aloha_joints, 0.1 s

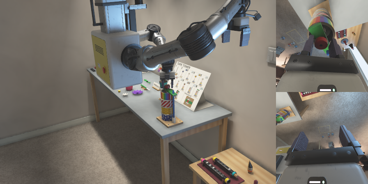R joints 162 71 -136 103 114 -110 27, 387 -473 608, 0 0 -100, 0 -100 0, 94. L joints 96 18 -115 126 80 -68 -13, 341 30 256, 0 0 -100, 86 -51 0, 46. Torso joints 495. Base. Camera -429 -1286 834, 36 85 -37, 91 -41 -7
[1.668, 0.320, -2.008, 2.191, 1.404, -1.185, -0.226, 0.49, 2.834, 1.246, -2.373, 1.790, 1.991, -1.912, 0.463, 1.00, 0.495, 0.000, 0.000, 0.000]

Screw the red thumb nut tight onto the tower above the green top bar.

[1.637, 0.331, -1.980, 2.189, 1.389, -1.218, 0.223, 0.49, 2.833, 1.248, -2.374, 1.792, 1.989, -1.910, 0.463, 1.00, 0.496, 0.000, 0.000, 0.000]
